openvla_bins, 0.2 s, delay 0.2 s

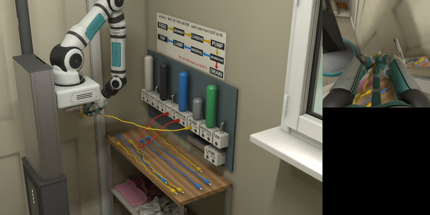R -389 19 2347, -69 58 42, 44 -12 89, 8, tips 0 -11 146, 10 -3 144, 6 9 146, -8 12 146, -13 -5 146. Base. Camera 1956, -1 -93 -38

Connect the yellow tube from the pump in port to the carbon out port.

148 128 130 106 157 109 26 128 128 128 129 128 129 128 128 128 128 128 128 128 128 129 128 128 128
